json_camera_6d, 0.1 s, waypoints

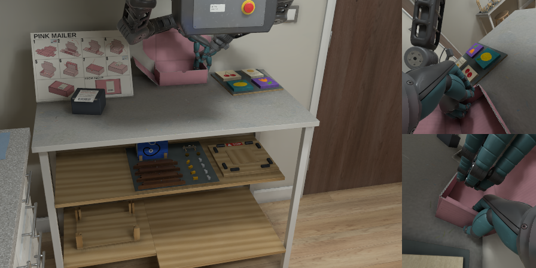R 8 -309 2296, -3 88 47, -99 2 -11, 6, tips 16 37 123, 21 57 124, 5 59 124, -13 62 121. L 1 -357 2186, -3 86 51, -98 7 -18, 0, tips 15 -40 124, 21 -50 126, 4 -50 125, -12 -51 122. Base. Camera 1732, 4 -88 -47
{"right": {"position": [0.008, -0.309, 2.296], "rotation": [0.108, 0.473, -0.874, -0.994, 0.022, -0.111], "gripper": 0.006, "thumb": [0.016, 0.037, 0.123], "index": [0.021, 0.057, 0.124], "middle": [0.005, 0.059, 0.124], "ring": [-0.013, 0.062, 0.121]}, "left": {"position": [0.001, -0.357, 2.186], "rotation": [0.188, 0.503, -0.844, -0.982, 0.069, -0.177], "gripper": 0.000, "thumb": [0.015, -0.040, 0.124], "index": [0.021, -0.050, 0.126], "middle": [0.004, -0.050, 0.125], "ring": [-0.012, -0.051, 0.122]}, "base": [0.000, 0.000, 0.000]}

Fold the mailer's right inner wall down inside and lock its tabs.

{"right": {"position": [0.008, -0.307, 2.297], "rotation": [0.106, 0.473, -0.874, -0.993, 0.007, -0.117], "gripper": 0.000, "thumb": [0.015, 0.049, 0.119], "index": [0.021, 0.052, 0.123], "middle": [0.004, 0.055, 0.123], "ring": [-0.012, 0.061, 0.121]}, "left": {"position": [0.011, -0.357, 2.193], "rotation": [-0.056, 0.511, -0.858, -0.998, -0.055, 0.033], "gripper": 0.000, "thumb": [0.015, -0.045, 0.124], "index": [0.020, -0.048, 0.125], "middle": [0.004, -0.049, 0.125], "ring": [-0.012, -0.051, 0.122]}, "base": [0.001, 0.000, 0.000]}
